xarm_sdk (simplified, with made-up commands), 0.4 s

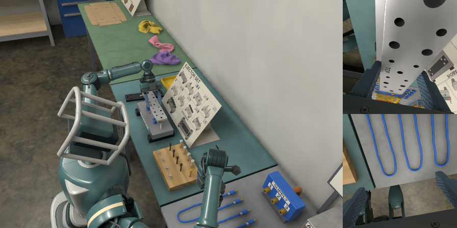R 384 -251 247, 0 0 -100, 0 -100 0, 110. L 416 383 158, -1 -57 -82, 100 -1 0, 58. Base. Camera 15 -673 1140, 32 66 -68, 92 -39 5
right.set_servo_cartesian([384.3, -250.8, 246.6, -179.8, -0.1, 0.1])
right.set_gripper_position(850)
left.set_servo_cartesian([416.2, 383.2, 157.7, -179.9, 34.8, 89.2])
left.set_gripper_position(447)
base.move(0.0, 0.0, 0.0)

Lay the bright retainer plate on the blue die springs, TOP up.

right.set_servo_cartesian([383.7, -251.4, 246.8, -179.8, -0.1, 0.1])
left.set_servo_cartesian([416.4, 383.8, 153.0, -180.0, 35.1, 89.1])
left.set_gripper_position(370)
base.move(0.1, -0.1, 0.0)
